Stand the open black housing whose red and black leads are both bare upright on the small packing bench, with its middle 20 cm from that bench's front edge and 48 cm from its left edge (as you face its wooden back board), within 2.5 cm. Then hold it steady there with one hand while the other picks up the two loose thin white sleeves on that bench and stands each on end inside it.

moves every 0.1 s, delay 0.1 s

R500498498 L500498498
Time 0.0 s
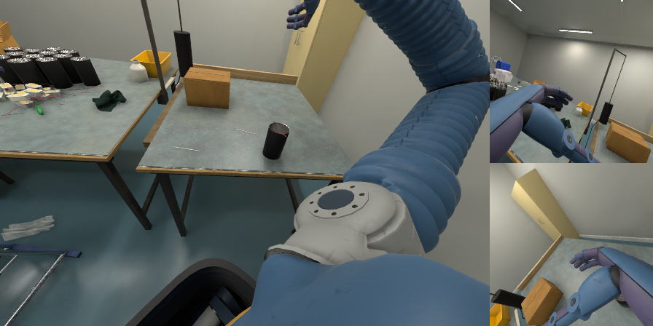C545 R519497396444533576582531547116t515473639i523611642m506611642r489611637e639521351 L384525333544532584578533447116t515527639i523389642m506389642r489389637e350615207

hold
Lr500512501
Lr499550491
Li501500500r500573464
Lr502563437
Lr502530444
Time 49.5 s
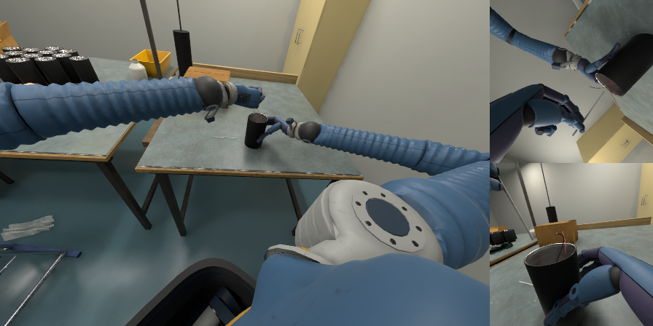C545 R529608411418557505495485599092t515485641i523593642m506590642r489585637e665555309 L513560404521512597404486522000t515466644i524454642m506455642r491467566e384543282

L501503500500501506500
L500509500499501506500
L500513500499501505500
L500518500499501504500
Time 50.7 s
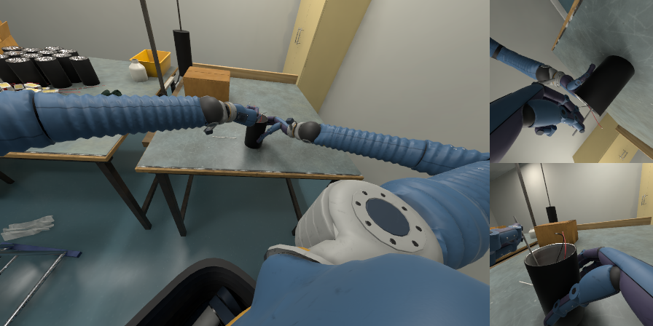C545 R529608411418557505495485599092t515485641i523593642m506590642r489585637e665555309 L513578405522515596406475525000t515466644i524454642m506455642r491467566e387541284

hold
L501498498
hold
hold
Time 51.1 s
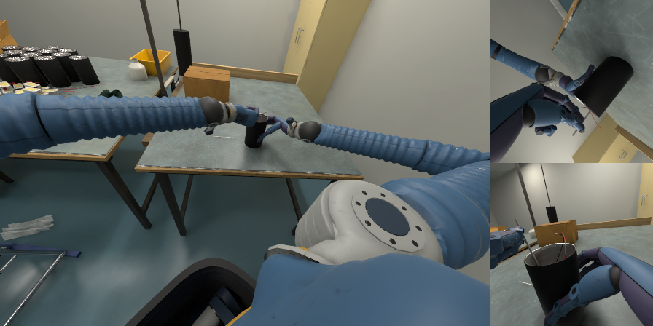C545 R529608411418557505495485599092t515485641i523593642m506590642r489585637e666555309 L514579405522515596406475525000t515466644i524454642m506455642r491467566e387543284

hold
Lt500499500m500501500
Lt500501500i500499500m500499500
hold
Lt500502500i500498500m500498500
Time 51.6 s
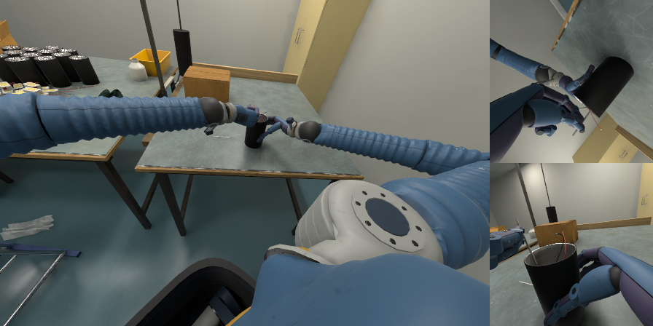C545 R529608411418557505495485599092t515485641i523593642m506590642r489585637e666555309 L514579405522515596406475525000t515467644i524453642m506454642r491467566e387543284

Li500498500m500498500
Lt500505500i500494500m500492500r500501502
Lt500509501i500491501m500489500r500501503
Lt500510501i500490501m500488500r500501504
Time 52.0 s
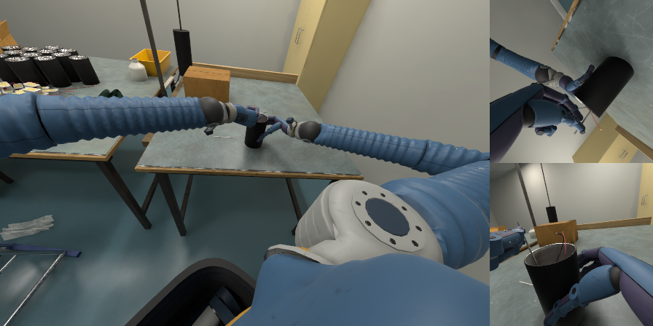C545 R529608411418557505495485599092t515485641i523593642m506590642r489585637e666555309 L514579405522515596406475525005t515469644i524449642m506449642r491468567e387543284

Lt500507500m500493500
Lt500502500
hold
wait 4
L499495498
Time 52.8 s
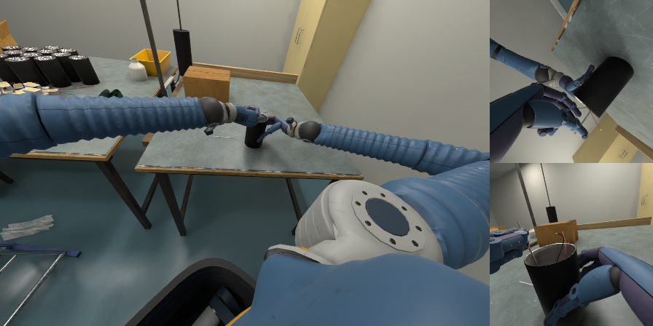C545 R529608411418557505495485599092t515485641i523593642m506590642r489585637e666555309 L514579405522515596406475525022t515477645i524441643m506440642r491469570e387543284

L498491497
L497486495
L496482492499499499500
L491476487497497498500
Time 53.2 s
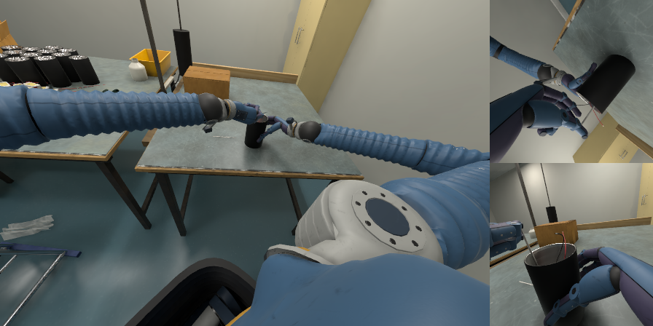C545 R529608411418557505495485599092t515485641i523593642m506590642r489585637e666555309 L513575404522515596406475525022t515477645i524441643m506440642r491469570e386540283

L487472483496495496500
L483472478494492494500
L480474476492489493500
L481479481491488492500e488525492
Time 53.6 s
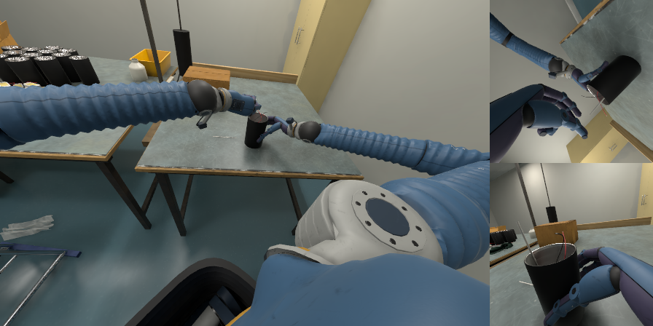C545 R529608411418557505495485599092t515485641i523593642m506590642r489585637e666555309 L506565396514522597403484517022t515477645i524441643m506440642r491469570e379542278

L485487487490487491500e495509496
L489496496490487491500e500497500
L493502503490487491500e508492506
L494508508490487491500e511497509
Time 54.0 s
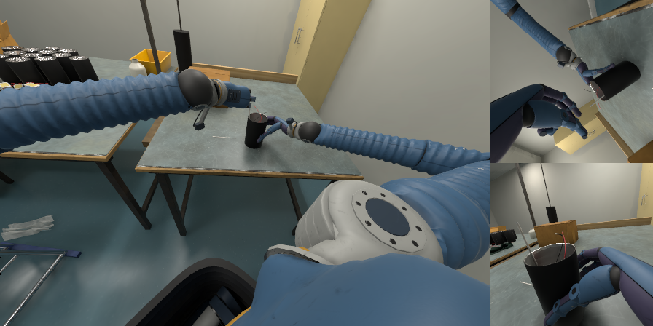C545 R529608411418557505495485599092t515485641i523593642m506590642r489585637e666555310 L499562393501534594400496502022t515477645i524441643m506440642r491469570e375546275

L495507510490487491500e512504510
L495509510490487491500e512501510
L495508510490487491500e514498511
L495508510490487492500e513498510
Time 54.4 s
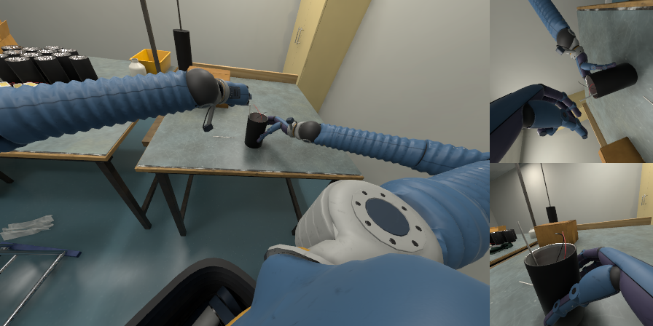C545 R529608411418557505495485599092t515485641i523593642m506590642r489585637e666555309 L496567397489549587402509483022t515477645i524441643m506440642r491469570e378546278

L495508510490487492500e514492510
L494508511490487491500e514495510
L495508511490487491500e515504511
L494509511489487491500
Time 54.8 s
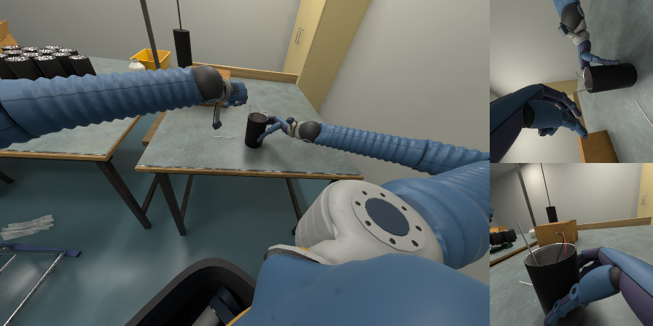C545 R529607411418557505495485599092t515485641i523593642m506590642r489585637e666554309 L493572402480565573410517459022t515477645i524441643m506440642r491469570e383543281

L494509511490487491500
L494509511490487492500e516492510
L494509511490487492500e516484509
L494507511490487491500e517493510
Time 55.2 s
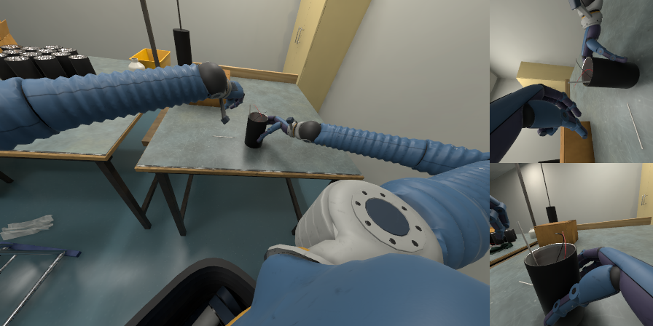C545 R529607411418557505495485599092t515485641i523593642m506590642r489585637e666554309 L491578406477577559421520442022t515477645i524441643m506440642r491469570e388544284

L494509511490487491500e517508511
L492509511490487491500e515511510
L493510511490488491500
L493510511490488492500
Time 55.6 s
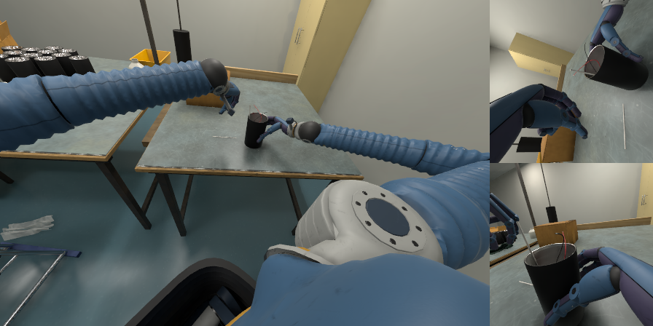C545 R529608411418557505495485599092t515485641i523593642m506590642r489585637e665555309 L488583410478588542437519425022t515477645i524441643m506440642r491469570e393544288

L493511510490487492500
L493516508491487492500
L492521507491488492500
L492526506491488492500
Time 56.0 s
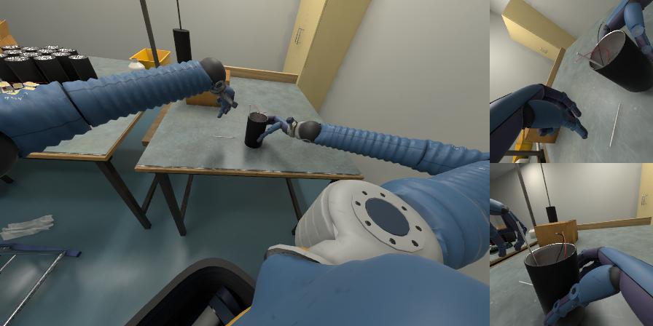C545 R529607411418557505495485599092t515485641i523593642m506590642r489585637e665554309 L485591415484596522456513411022t515477645i524441643m506440642r491469570e398549291

L492529505491488492500e513519506
L492531503491489492500e513519506
L493531502492489493500
L494529502493490494500
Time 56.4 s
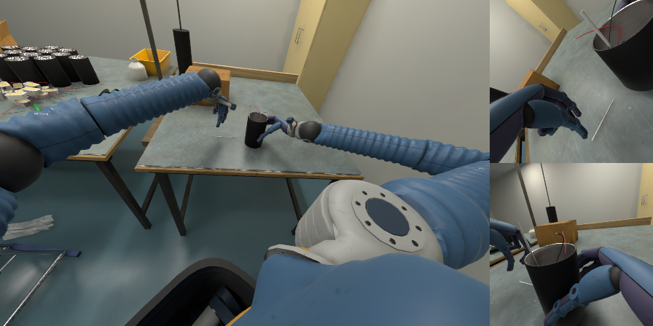C545 R529608411418557505495485599092t515485641i523593642m506590642r489585637e665555309 L482605416494600506473504404022t515477645i524441643m506440642r491469570e401557292

L494525501494492494500
L495516501495494496500
L497510500497496498500
L499503499499498499500
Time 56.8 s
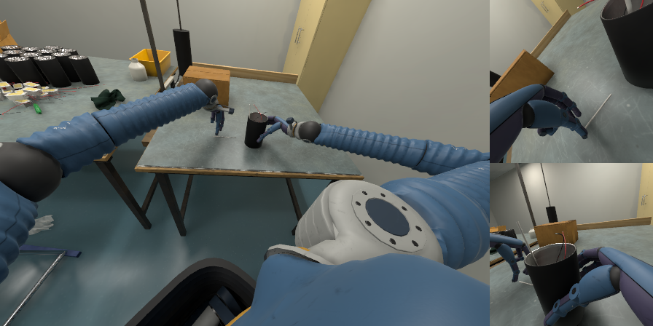C545 R529608411418557505495485599092t515485641i523593642m506590642r489585637e666555309 L480615417501600496484497401022t515477645i524441643m506440642r491469570e404564293

hold
L500498499
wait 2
L500499499
L500501498
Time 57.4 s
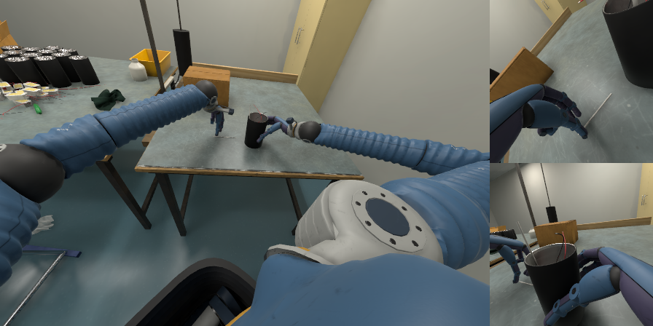C545 R529608411418557505495485599092t515485641i523593642m506590642r489585637e665555309 L480616417502600496485496401022t515477645i524441643m506440642r491469570e404565293

L500503498
L500503499
L500502499
L501502499
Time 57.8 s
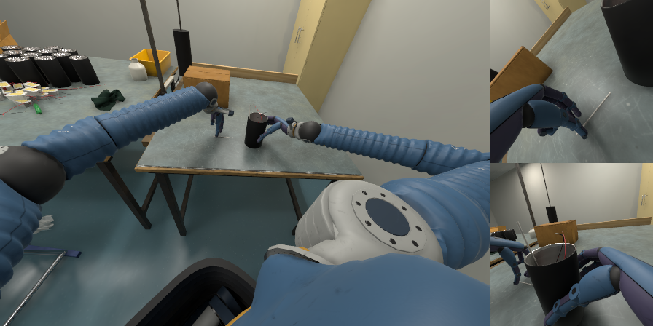C545 R529608411418557505495485599092t515485641i523593642m506590642r489585637e665555309 L480618417502600496485496401022t515477645i524441643m506440642r491469570e404566293

L501502499
L500502498
L500501498
L500501499e505501501
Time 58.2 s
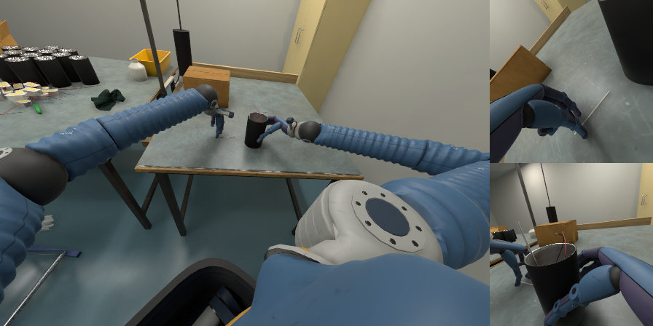C545 R529608411418557505495485599092t515485641i523593642m506590642r489585637e665555309 L480619417502600496485496401022t515477645i524441643m506440642r491469570e405567293

L500501499e506500503
L500501499
L500502498
L500501498
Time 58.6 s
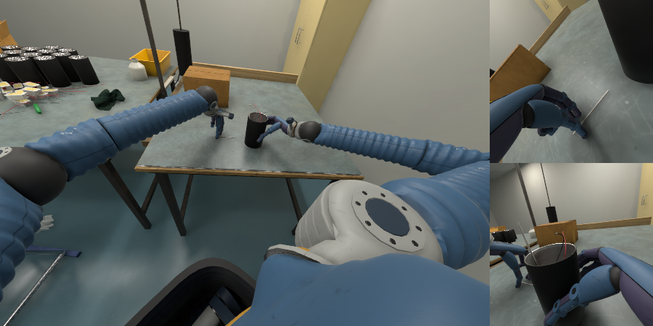C545 R529607411418557505495485599092t515485641i523593642m506590642r489585637e666555309 L480621417502600496485496401022t515477645i524441643m506440642r491469570e405567293

L500498499i500499500
hold
hold
L500498498
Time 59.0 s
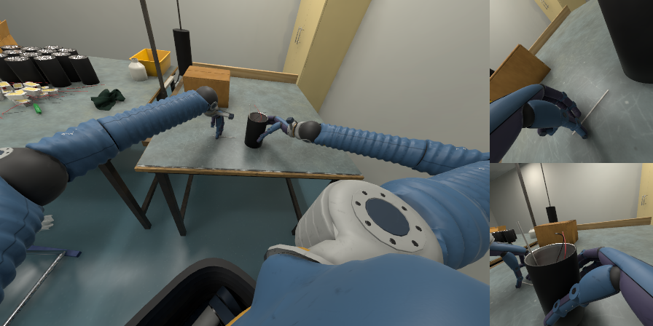C545 R529607411418557505495485599092t515485641i523593642m506590642r489585637e666555309 L480621417502600496485496401022t515477645i524440642m506440642r491469570e405567293

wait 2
L500502499t500499500i500502500m500501500
L500505499t500496500i500505500m500505500
L499505498
Lt500495500i500505500m500505500
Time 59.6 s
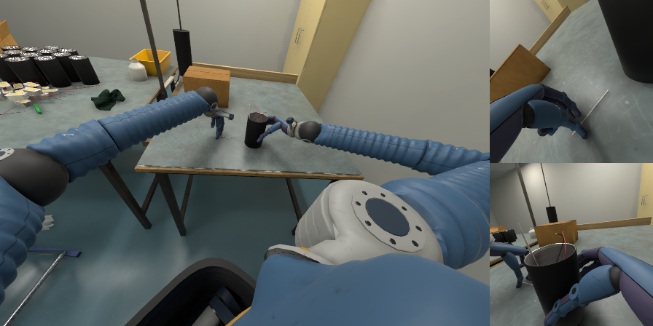C545 R529607411418557505495485599092t515485641i523594642m506590642r489585637e665555309 L480621417502600497485497401020t515477644i524441642m506443642r491469570e405568293

Lt500495500i500505500m500505500
Li500505500m500505500
Lt500495500i500505500m500505500
Li500505500m500505500
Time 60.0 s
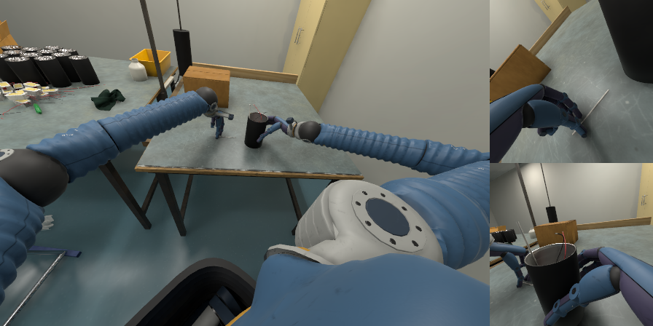C545 R529608411418557505495485599092t515485641i523594642m506590642r489585637e665555309 L480621417502600497485497401013t515475644i524445642m506448642r491469570e405568293

Lm500505500
Lt500495499i499504500
Lt500495500i499504501
Lt500495500
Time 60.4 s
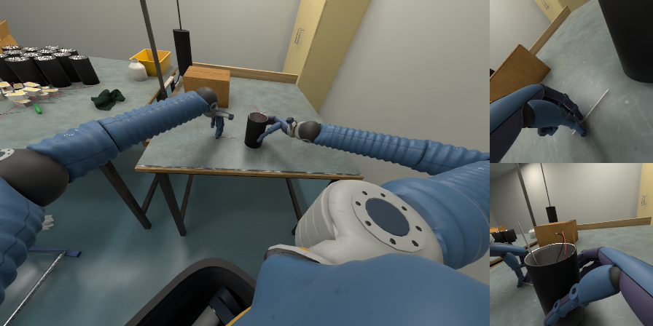C545 R529607411418557505495485599092t515485641i523594642m506590642r489585637e665555309 L480621417502600497485497401005t515472644i524450642m506455642r491469570e405568293

Lt500495500i500504501
hold
hold
Lt500495499
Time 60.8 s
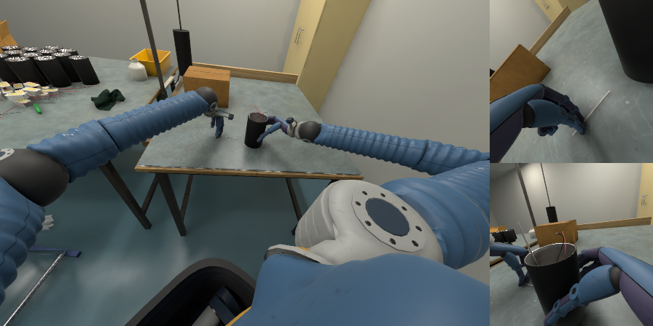C545 R529607411418557505495485599092t515485641i523594642m506590642r489585637e665555309 L480621417502600497485497401000t515470644i524454642m506455642r491469570e405568293

hold
L500504497t500495499
L500502497t500498500i500501499m500501499
L500500498m500502499r500499497
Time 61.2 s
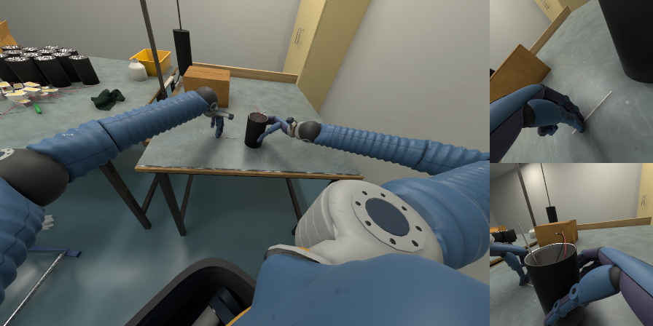C545 R529607411418557505495485599092t515485641i523594642m506590642r489585637e665555309 L480621417502600497485497401000t515466644i524454642m506454642r491469570e405568293

L500497498
L500491498r500499497
L500485498i499502500r500500498
L500482498
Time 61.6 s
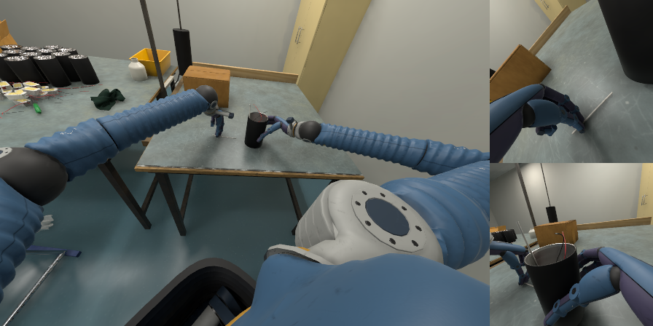C545 R529607411418557505495485599092t515485641i523593642m506590642r489585637e666554309 L480619417502600496485496401000t515467644i524454641m506455642r491467567e405567293

L500482498
L500483499
L500486499
L500489499
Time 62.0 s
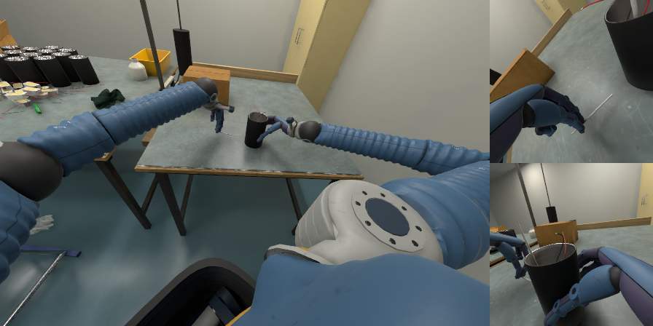C545 R529607411418557505495485599092t515485641i523593642m506590642r489585637e666554309 L480613417502600496485496401000t515467644i523455642m506455642r491468566e404564293

L500492499m500501500e505495502
hold
hold
hold
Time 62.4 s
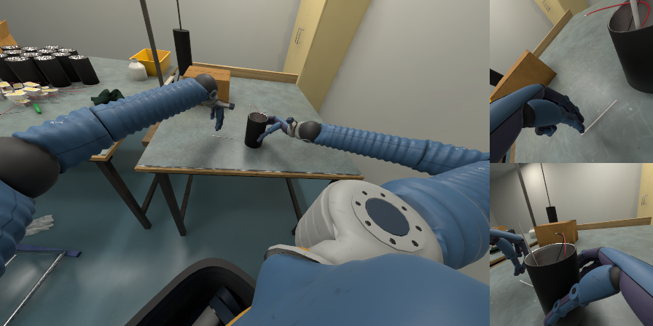C545 R529607411418557505495485599092t515485641i523594642m506590642r489585637e665555309 L480611417502600496485496401000t515467644i523455642m506455642r491468566e404562293

L500498498
Li500501500
L500499499t500501500i501497500m500497500r500500501
L500500499501501500500t500506500i501491500m500490500r500501503
L500502498501503500500t500509501i501488500m500487500r500501504
L499503498500504500500i500488500m500488500r500501504
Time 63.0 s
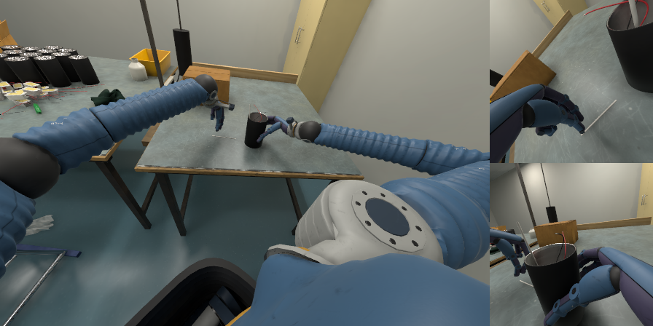C545 R529607411418557505495485599092t515485641i523593642m506590642r489585637e665555309 L480611417502600497484497401004t515469644i524450642m507450642r491468568e404562293

L499504499500504500500t500506500r500500502
L499505499500504500500
L500505499500504500500
L500503499500504500500
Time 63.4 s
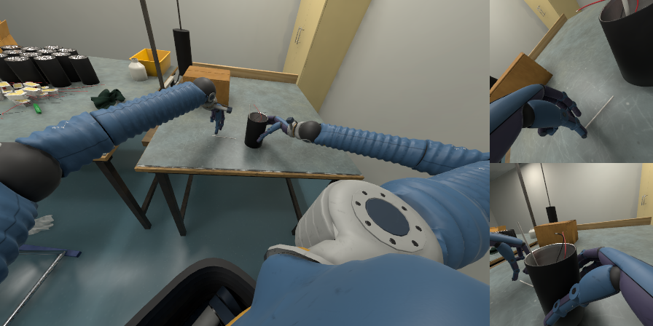C545 R529607411418557505495485599092t515485641i523593642m506590642r489585637e666555309 L480614417502600496478497402021t515476644i524440642m507440642r491469571e404564293

L500502498500503500500
L499501498
hold
hold
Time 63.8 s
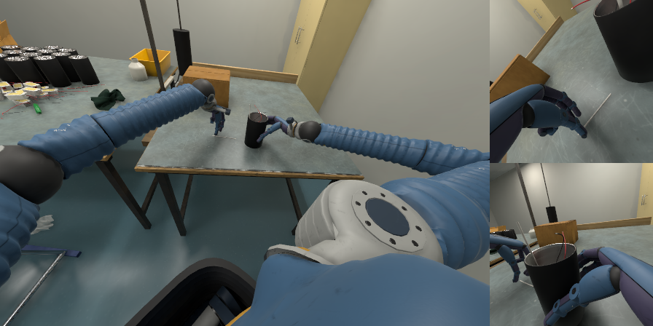C545 R529607411418557505495485599092t515485641i523593642m506590642r489585637e666555309 L480616417501600496475497403021t515476644i524440642m507440642r491469571e404566293

hold
L500499499
L500501499
L500502499
L500502499501501500500
L500502499
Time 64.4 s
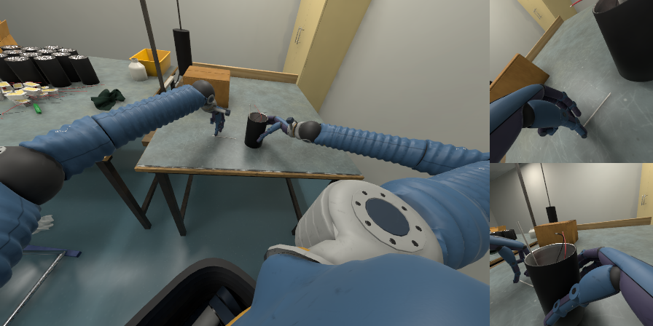C545 R529607411418557505495485599092t515485641i523593642m506590642r489585637e666555309 L480617417501600496475496403021t515476644i524440642m507440642r491469571e404566293

L500502498
L500502498
L500503499
L500502499
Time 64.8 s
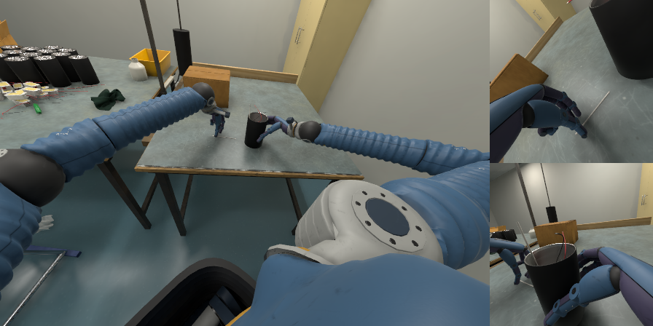C545 R529607411418557505495485599092t515485641i523593642m506590642r489585637e666555309 L479618417501600497474497403021t515476644i524440642m507440642r491469571e404568292

L500502499
L500501498
L500502498
L500502499
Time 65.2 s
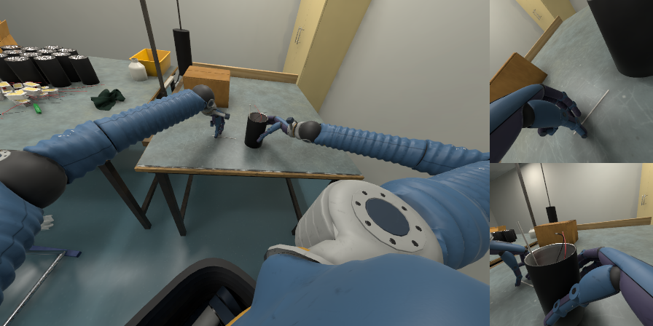C545 R529607411418557505495485599092t515485641i523593642m506590642r489585637e666555309 L479620417501600497474497403021t515476644i524440642m507440642r491469571e404569292

L500502499
L500501498
L500498499
L500498499
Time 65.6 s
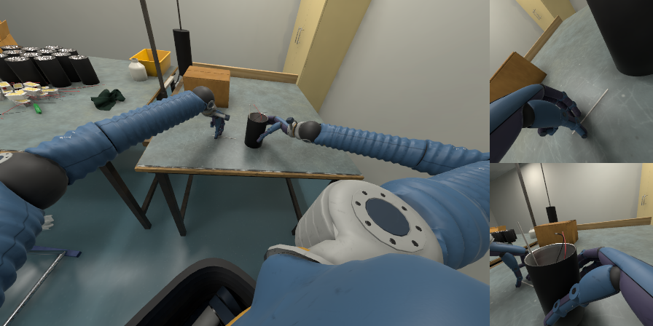C545 R529607411418557505495485599092t515485641i523594642m506590642r489585637e665555309 L479621417501600497474497403021t515476644i524440642m507440642r491469571e404570292

hold
L500498498
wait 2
L500502499t500499500m500501500
L500505499t500495500i500504500m500504500
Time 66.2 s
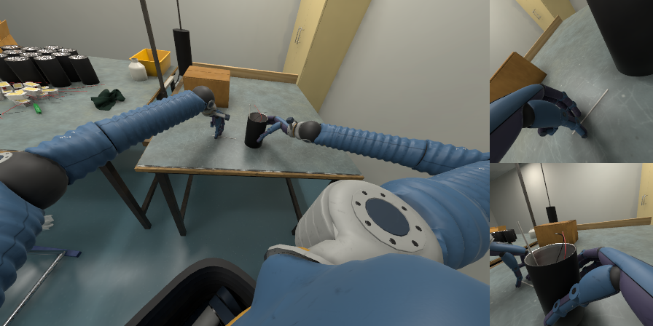C545 R529607411418557505495485599092t515485641i523593642m506590642r489585637e666555309 L479621417501600497474497403021t515476644i524440642m507440642r491469571e404569292

L500505498
Lm500504501
Li500504501m500504501
Lt501495500m500504501
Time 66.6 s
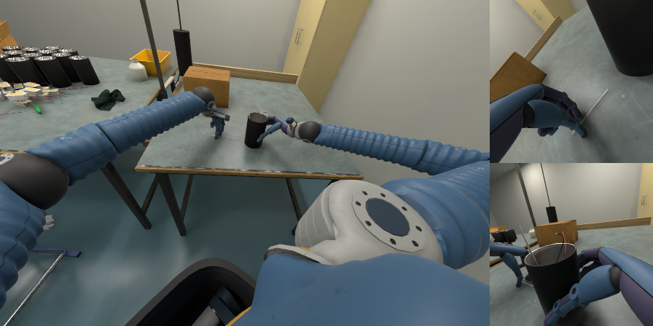C545 R529608411418557505495485599092t515485641i523594642m506590642r489585637e665555309 L480621418502600497474498403016t514475644i524443642m506445642r491469571e404570293

Li500504500m500505500
Lt501495500i500505500m500505500
Lt500495500i500505500m500505500
Li499505500m500505500
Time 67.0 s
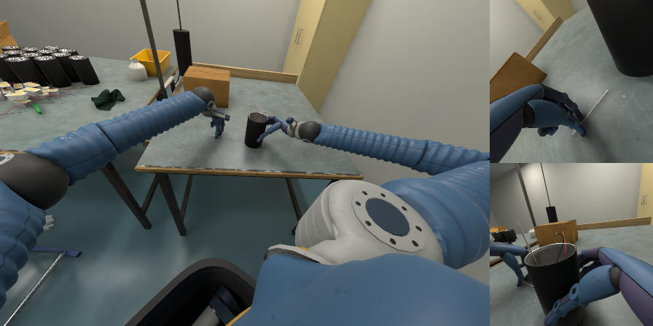C545 R529608411418557505495485599092t515485641i523594642m506590642r489585637e665555309 L480621418502600497474498403009t515473644i524447642m506451642r491469571e404570293

Li499505500
Lt501495499
L499505498t501495500i500504501
Lt501495500i500503501
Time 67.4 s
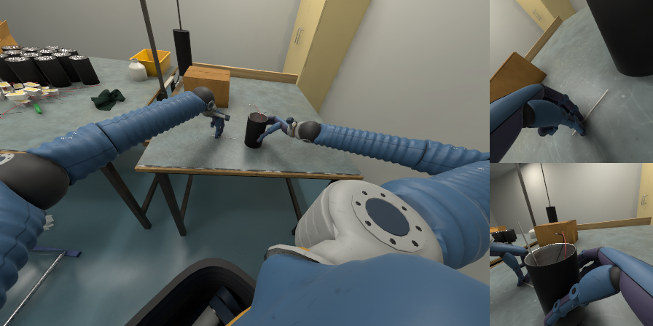C545 R529608411418557505495485599092t515485641i523594642m506590642r489585637e665555309 L480621418502600497474498403002t514470644i524452642m506455642r491469571e404570293

Lt500495500
Li500502500
hold
L499505497t501499500i500501500
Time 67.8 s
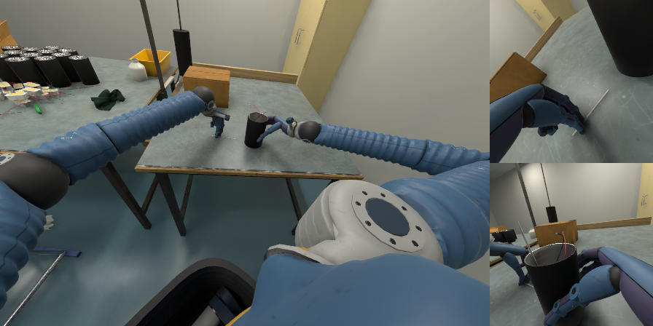C545 R529608411418557505495485599092t515485641i523594642m506590642r489585637e665555309 L480621418502600497474498403000t514469644i524454642m506455642r491469571e404570293

L499503497t501496500m500501500r500500498
L499500497t501497500r500499497
L499497498t500497500r500500496
L500492498i499502499m500501499r500499497
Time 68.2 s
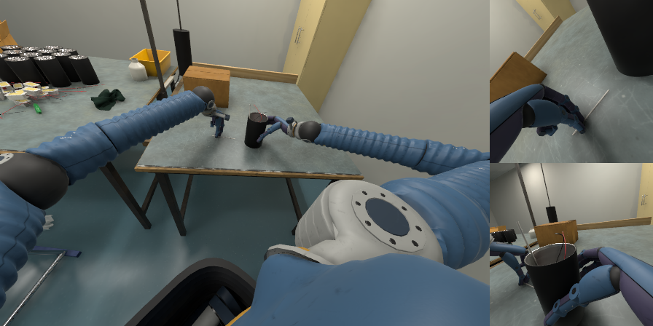C545 R529607411418557505495485599092t515485641i523593642m506590642r489585637e665555309 L480621417502600497474498403000t515468644i524454642m507455642r491468569e404570292

L500486498m500502499
L500482498
L500481499i500501500
L500483499e505486504
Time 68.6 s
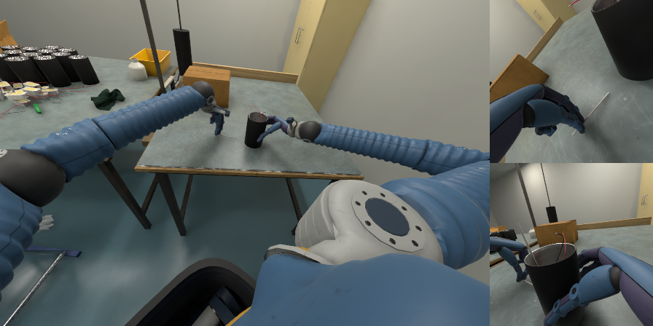C545 R529607411418557505495485599092t515485641i523594642m506590642r489585637e666554309 L479616417501600497474497403000t515467644i523455642m507455642r491467566e404568292

L500486498e504483504
L500489498e505485504
L501492499e506489504
hold
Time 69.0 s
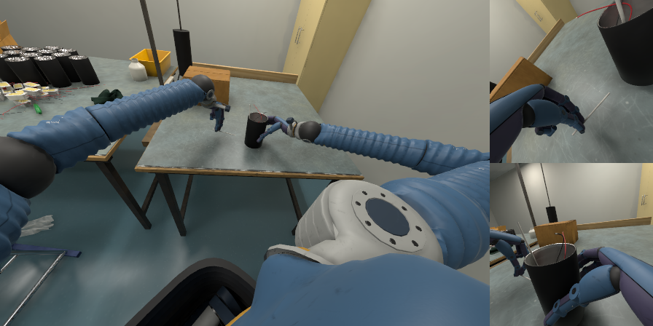C545 R529608411418557505495485599092t515485641i523593642m506590642r489585637e665555309 L479611417501600497474497403000t515467644i524455642m507456642r491467566e403561293

hold
hold
L500494498501501501500
L501489497503503503500
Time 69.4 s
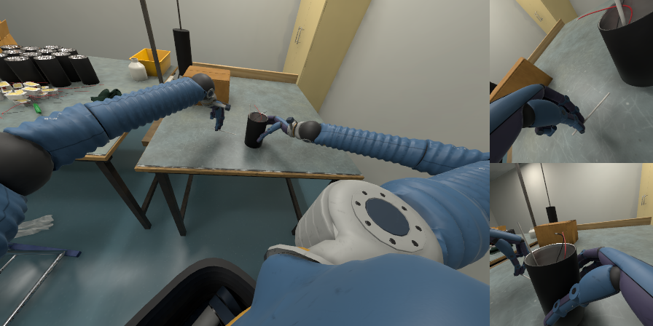C545 R529607411418557505495485599092t515485641i523593642m506590642r489585637e666554309 L480611417501600497474497404000t515467644i524455642m507456642r491467566e403559293

L503483496505506504500
L505478495507508505500
L506472495509509507500
L506468494510511509500e498480499
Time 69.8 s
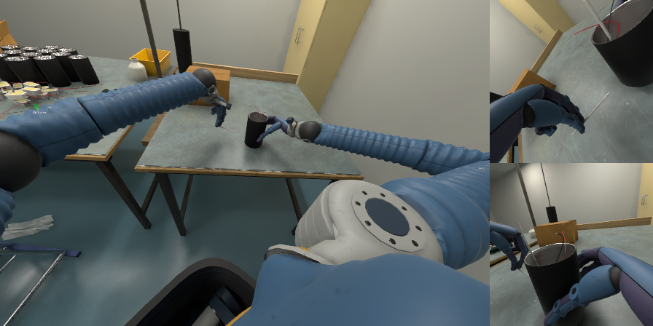C545 R529607411418557505495485599092t515485641i523593642m506590642r489585637e666554309 L481603416494600506465503406000t515467644i524455642m507456642r491467566e401556292

L506467494511512509500e497479498
L505467494511512508500
L506469493511512508500
L507471493511512509500
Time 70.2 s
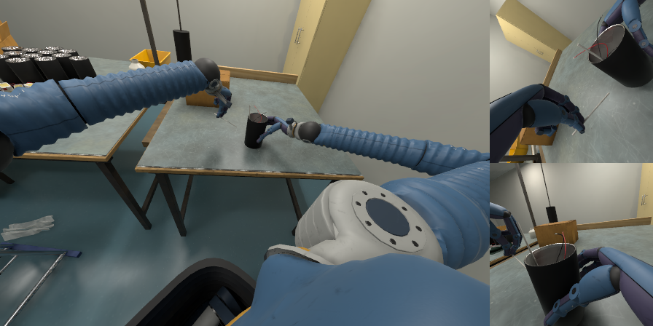C545 R528608411418557505495485599092t515485641i523594642m506590642r489585637e665555309 L482590416484596524448512415000t515467644i524455642m507456642r491467566e397547290

L508474493511512509500
L509476492510512509500e498487498
L509479492510512508500e498488498
L509480492511512508500e498490498
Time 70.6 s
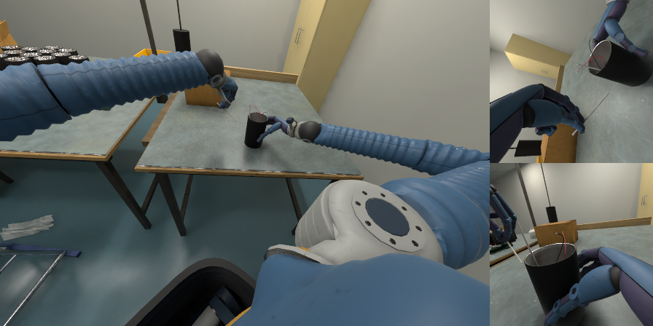C545 R529607411418557505495485599092t515485641i523593642m506590642r489585637e666554309 L486579414477588542432517429000t515467644i524455642m507456642r491467566e394540288

L509480492511512509500
L509482491511512509500
L509481491511512508500
L509481492511511508500
